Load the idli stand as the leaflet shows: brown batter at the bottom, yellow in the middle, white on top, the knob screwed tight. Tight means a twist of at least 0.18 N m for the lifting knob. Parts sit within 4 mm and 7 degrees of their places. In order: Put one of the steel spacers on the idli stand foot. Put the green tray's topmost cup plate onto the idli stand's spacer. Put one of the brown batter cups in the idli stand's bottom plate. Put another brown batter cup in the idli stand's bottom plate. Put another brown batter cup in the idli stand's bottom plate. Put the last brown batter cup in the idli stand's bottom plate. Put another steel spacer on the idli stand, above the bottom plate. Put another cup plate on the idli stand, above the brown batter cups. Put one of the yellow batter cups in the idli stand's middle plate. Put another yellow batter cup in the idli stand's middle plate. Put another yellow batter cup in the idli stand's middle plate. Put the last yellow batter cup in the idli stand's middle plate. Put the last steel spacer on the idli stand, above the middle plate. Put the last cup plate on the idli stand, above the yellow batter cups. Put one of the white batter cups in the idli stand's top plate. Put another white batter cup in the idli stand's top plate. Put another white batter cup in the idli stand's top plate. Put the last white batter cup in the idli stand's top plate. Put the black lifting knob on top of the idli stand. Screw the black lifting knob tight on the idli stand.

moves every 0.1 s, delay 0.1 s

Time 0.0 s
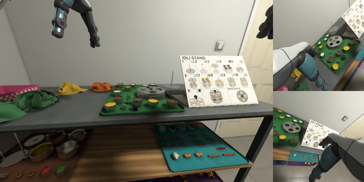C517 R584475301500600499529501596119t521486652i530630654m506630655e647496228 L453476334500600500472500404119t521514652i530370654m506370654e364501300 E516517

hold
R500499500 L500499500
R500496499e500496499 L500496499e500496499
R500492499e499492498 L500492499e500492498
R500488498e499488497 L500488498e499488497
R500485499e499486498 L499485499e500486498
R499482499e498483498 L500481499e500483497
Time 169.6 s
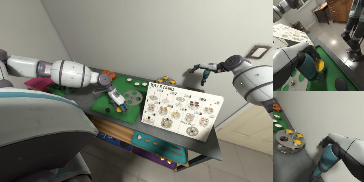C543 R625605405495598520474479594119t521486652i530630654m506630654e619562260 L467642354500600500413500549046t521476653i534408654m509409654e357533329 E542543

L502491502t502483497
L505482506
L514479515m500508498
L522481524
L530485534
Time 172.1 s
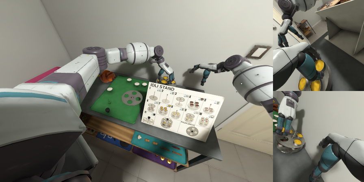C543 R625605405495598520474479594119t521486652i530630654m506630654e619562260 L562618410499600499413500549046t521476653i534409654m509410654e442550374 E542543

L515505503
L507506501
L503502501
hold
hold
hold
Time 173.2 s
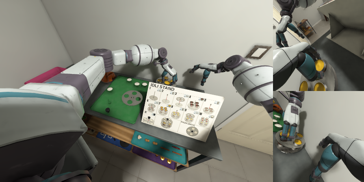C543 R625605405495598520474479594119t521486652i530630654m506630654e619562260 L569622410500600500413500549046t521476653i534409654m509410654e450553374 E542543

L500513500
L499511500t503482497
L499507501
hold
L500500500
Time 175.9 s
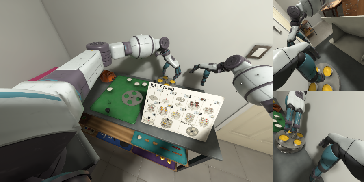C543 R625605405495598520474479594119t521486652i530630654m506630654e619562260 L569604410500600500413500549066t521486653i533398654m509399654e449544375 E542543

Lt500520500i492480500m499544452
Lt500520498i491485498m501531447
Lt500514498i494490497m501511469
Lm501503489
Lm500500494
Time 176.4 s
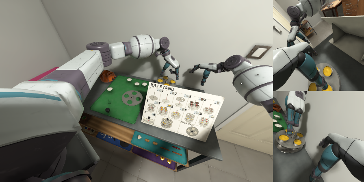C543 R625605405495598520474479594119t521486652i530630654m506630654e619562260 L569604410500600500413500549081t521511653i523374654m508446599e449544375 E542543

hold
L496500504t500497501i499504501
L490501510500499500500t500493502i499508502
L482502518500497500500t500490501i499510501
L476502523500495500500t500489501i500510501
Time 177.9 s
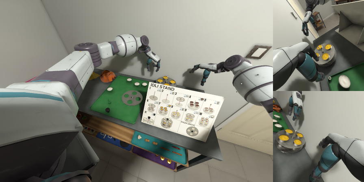C543 R625605405495598520474479594119t521486652i530630654m506630654e619562260 L539607440500600499404501527035t522482654i522407655m508446593e434545374 E542543

L490538512501493500500t500500499
L497543505501494500500t500495499i501510499m500500498e498515498
L502541500501495500500t500498500i500501500m500500501e501513499
L504536499t500496500m500500501
L504530498t500499500i500499500
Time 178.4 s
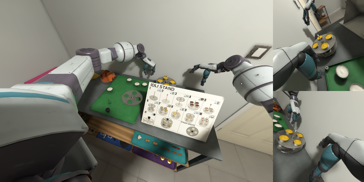C543 R625605405495598520474479594119t521486652i530630654m506630654e619562260 L532625447500600500401500514019t522472653i523418655m508446592e433552373 E542543

L504522499t500498500i500499500
L503514499
L501506500500500500500
hold
hold
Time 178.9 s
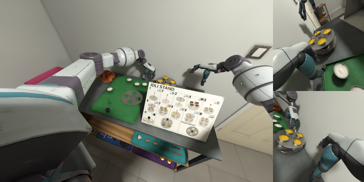C543 R625605405495598520474479594119t521486652i530630654m506630654e619562260 L534635447500600500401500513018t522470653i523415655m508446593e436557373 E542543

hold
hold
L502507496
L504514493
L504520492
L503519495
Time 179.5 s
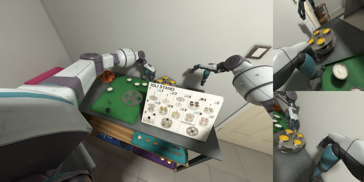C543 R625605405495598520474479594119t521486652i530630654m506630654e619562260 L534638445500600500401500513018t522469653i523415655m508446593e436558373 E542543

L501517498e503505500
L500513499
L500507500
hold
hold
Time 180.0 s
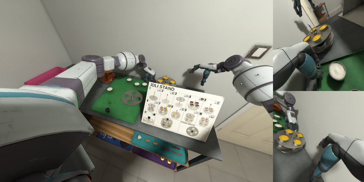C543 R625605405495598520474479594119t521486652i530630654m506630654e619562260 L535645444500600500401500513018t522469653i523415655m508446593e436561372 E542543

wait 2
Lt499497500i500503500
Lt499495500i500505500
Lt500495500
L500500500t500495500i500505500
Lt500496500i500505500
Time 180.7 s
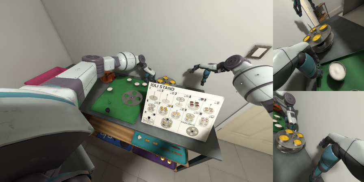C543 R625605405495598520474479594119t521486652i530630654m506630654e619562260 L535645444500600500401500513012t521465653i523419655m508446593e436561372 E542543

Lt500496500i501505500
Lt500496500i501505500
Lt500496500i501505500
Lt500499500i500502500
Lt501493498i501507498m500500498
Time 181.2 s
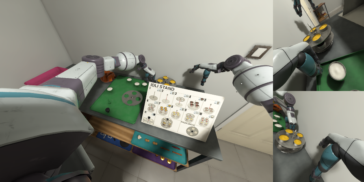C543 R625605405495598520474479594119t521486652i530630654m506630654e619562260 L535645444500600500401500513004t521460654i524425655m508446593e436561372 E542543

Lt501487496i502514495m500501496
Lt502483494i503517493
L500499500m500500496
L500496500t503485496i502514496m500500496
L500492500t503491498i501509498m500500496
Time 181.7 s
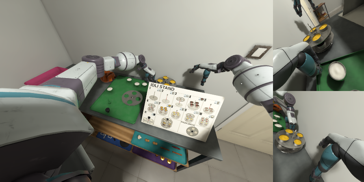C543 R625605405495598520474479594119t521486652i530630654m506630654e619562260 L535645444500600500401500513001t520459653i525427654m508447589e436561372 E542543

L500488500t503492498i501507498m500500496
L500486500i501508498m500500496
L500484500t502492498m500500496
L500485500m500500496
L499487500
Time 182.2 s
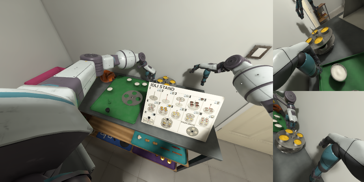C543 R625605405495598520474479594119t521486652i530630654m506630654e619562260 L535639444500600500401500513002t521459653i524426655m508446582e435558372 E542543

L500491500m500499498
L500495500
L501498500m500498499
hold
hold
hold
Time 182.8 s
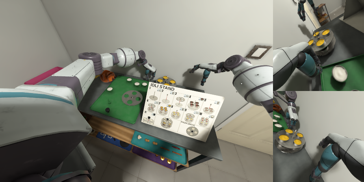C543 R625605405495598520474479594119t521486652i530630654m506630654e619562260 L535635444500600500401500513003t521459653i524426655m508444579e434557373 E542543

L500490500
L501480499e496488501
L504469498500499500500t503491498i501509497e494483501
L508466495500497500500t503492498i501508497e494482501
L517464490499491500500
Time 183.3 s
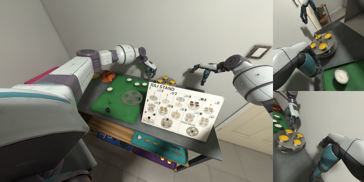C543 R625605405495598520474479594119t521486652i530630654m506630654e619562260 L536627443500600500401500512003t521459653i524426655m508444579e433553373 E542543

L525465486499486500500
L532472482500483500500t502490497i501509497
L535477481500482500500t502488497i501511497
L536479481500481500500t502486496i502513496e504481502
L535480481500481499500t502485496i502515496e507479503
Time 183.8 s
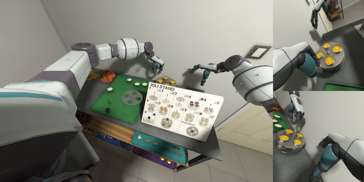C543 R625605405495598520474479594119t521486652i530630654m506630654e619562260 L550612436499600499401499486003t522459653i524426655m509444579e431545373 E542543

L535481481500482499500t503483495i503517494
L534482481500483499500
L532484483501485500500i503517494
L527488486501488500500
L520496489500493500500
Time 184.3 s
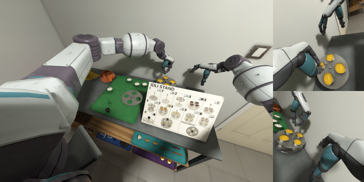C543 R625605405495598520474479594119t521486652i530630654m506630654e619562260 L566603427500600500409500458003t521459653i524427655m509444579e436536375 E542543

L512501493
L505504497500499500500t503485495i502514495
Lt503490497i501509497
L500500500t503492498i501507498
hold
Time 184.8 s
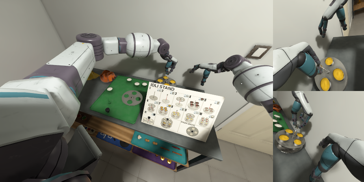C543 R625605405495598520474479594119t521486652i530630654m506630654e619562260 L571603424500600500411500454003t522459653i524426655m509444579e440535375 E542543

Lt502492498
hold
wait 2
L501503501
L501506501e503499500
L501508500
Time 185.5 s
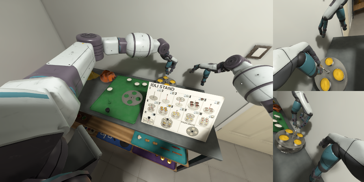C543 R625605405495598520474479594119t521486652i530630654m506630654e619562260 L571603424500600500411500454003t522459653i524426655m508444579e440535375 E542543

L501506500
L500508500
L500507500
L500506500
L500506500
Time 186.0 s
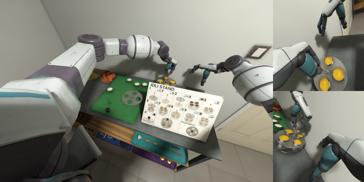C543 R625605405495598520474479594119t521486652i530630654m506630654e619562260 L571607425500600500411500454003t522459653i524426655m508444579e441536375 E542543

L500505500
hold
hold
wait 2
L500509500
L500518500
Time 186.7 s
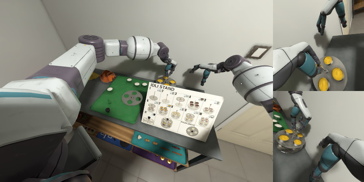C543 R625605405495598520474479594119t521486652i530630654m506630654e619562260 L572609425500600500411500454003t522459653i524426655m508444579e442537375 E542543

L499527500
L500526501e503508500
L500523500
L500515500
L500508500
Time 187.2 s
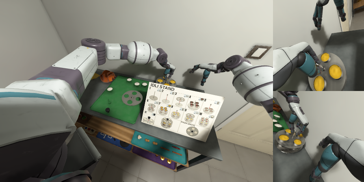C543 R625605405495598520474479594119t521486652i530630654m506630654e619562260 L571620425500600500411500454003t522459653i524426655m508444579e443541375 E542543

hold
Lt501491498i501509497
Lt501492498i501508497
Lt501491498i501509497
L500501500t501495499i501504499
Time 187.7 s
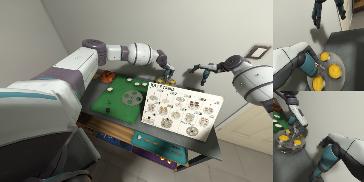C543 R625605405495598520474479594119t521486652i530630654m506630654e619562260 L571622425500600500411500454004t522460653i524427655m509444579e443542375 E542543

L500500500t500499500i500500501
Lt500501500i500499500
L500499500i500499500
Lt500501500
L500498500i500499500
L500491500t500505500i499495500m500500501
L500480500t500508500i499491500m500499504
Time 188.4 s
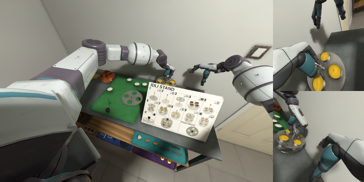C543 R625605405495598520474479594119t521486652i530630654m506630654e619562260 L571622425500600500411500454006t522461653i524425655m508444579e443542375 E542543

L500471500t500508500i499491500m500501508
L500469500i499494500m500502510e497485500
L500470500t500502500
L500474500m500500503
L500482500m500500503
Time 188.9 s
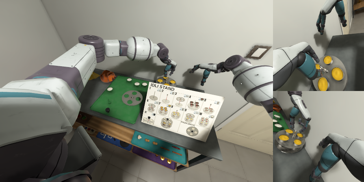C543 R625605405495598520474479594119t521486652i530630654m506630654e619562260 L572610425500600500411500454019t522470653i523414655m509446588e441537375 E542543

L500491500
Lm500500503
hold
hold
Lt500501500i500498500m500500501
Lt499510502i500487502m499499514
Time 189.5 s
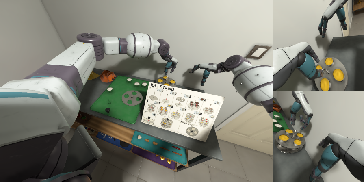C543 R625605405495598520474479594119t521486652i530630654m506630654e619562260 L571604425500600500411500454020t522470653i523414655m509446593e441535375 E542543

Lt499525502i503475502m498487538
Lt500533500i508465499m498452556
Lt501532497i507473497m499429545
Lt501521496i508483497m502439522
Li505492498m503470502
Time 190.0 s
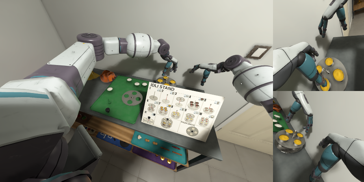C543 R625605405495598520474479594119t521486652i530630654m506630654e619562260 L571604425500600500411500454103t521507654i530376655m506390654e441535375 E542543

Li503496499m502489499
hold
Lt500501500
Lt500494501i500504501m500502500
L496495499t500489501i500508501m500506500
L490490497t500487501i500510501m500509500
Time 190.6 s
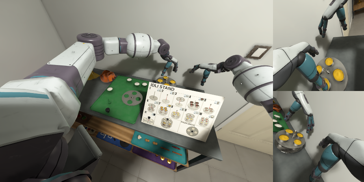C543 R625605405495598520474479594119t521486652i530630654m506630654e619562260 L571604425500600500411500454117t522510653i534373654m509372654e441535375 E542543

L480492493t500489500i500510500m500511500
L470501488500501500500t500489500i500510500m500511500
L460511485500502500500t500489500i500510500m500511500e461502494
L455516484499503500500t500489500i500511500m500511500e455503491
L452518483499503500500t500489500i500511500m500511500e452504488
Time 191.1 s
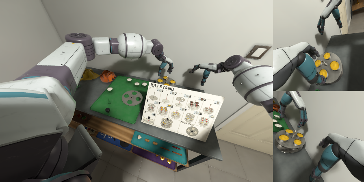C543 R625605405494598520474479594119t521486652i530630654m506630654e619562260 L558604420500600501410500455082t522491653i533390655m509388654e429534373 E542543

L450519483499503500500t500489500i500511500m500511500e452506486
L450519482499503500500t500490500i500511500m500511500e453506484
L449520481499503501500t500491500i500511500m500511500e453506482
L450519482499503501500t500492500i500511500m500511500e454505480
L450519482499504500500t500492500i500505500m500510500e455505478
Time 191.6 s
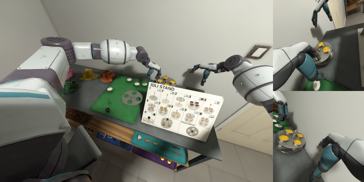C543 R625605405495598520474479594119t521486652i530630654m506630654e619562260 L533613411500600501408500460049t522476653i533408655m509406654e405537366 E542543

L450519482499504500500t500498500i500505500m500504500e458504477
L449519482499503500500t500498500m500503500
L450519482500503500500t500501500i500502500m500501500
L450519482499503500500t500495499i500503499m500503499
L453518483499503501500t500499500i500501500m500501500
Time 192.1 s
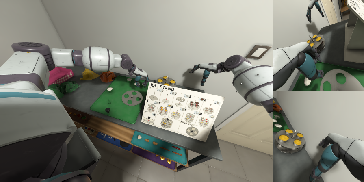C543 R625605405495598520474479594119t521486652i530630654m506630654e619562260 L508622402500600501406501466037t522472653i533414655m509413654e383539354 E542543

L457517485499502501500t500497500i500502500
L464518487500502500500t500502501i500499501m500499501
L471518490t499500500i500499500
L482517494
L491516497m500501500
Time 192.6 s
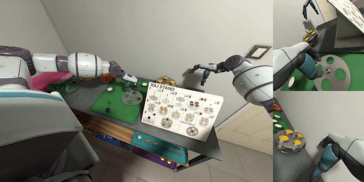C543 R625605405495598520474479594119t521486652i530630654m506630654e619562260 L489631395500600501405501469035t521470653i533415655m509414655e368539342 E542543

L497511499499500501500
L499506500
hold
hold
hold
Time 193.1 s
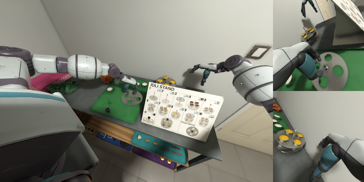C543 R625605405495598520474479594119t521486652i530630654m506630654e619562260 L488635395500600500405500469034t521470653i533414655m509415654e367539341 E542543

L501508497
L503516494
L503522493
L502521495
L500520497
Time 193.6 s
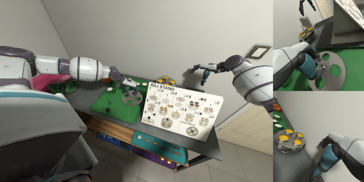C543 R625605405495598520474479594119t521486652i530630654m506630654e619562260 L489641393500600500405499469034t521470653i533414655m509415654e369540343 E542543

L500515499
L500509500
hold
hold
Lt501500500
hold
